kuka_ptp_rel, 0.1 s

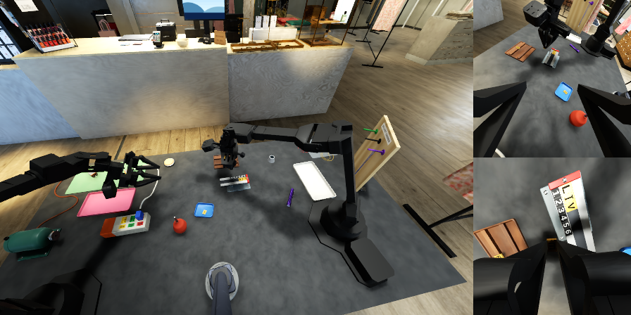R joints 45 27 80 1 73 -22, 393 -129 80, -1 1 -100, -92 39 1, 11. L joints 28 -2 116 66 54 99, 344 148 197, 0 -84 -54, -96 -16 24, 66. Camera -83 -22 668, 65 -19 -73, -27 -96 0

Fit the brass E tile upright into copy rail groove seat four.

R: PTP_REL {A1 0.86, A2 0.52, A3 -0.70, A4 0.14, A5 0.21, A6 -9.14}
R: GRIP(8.4)
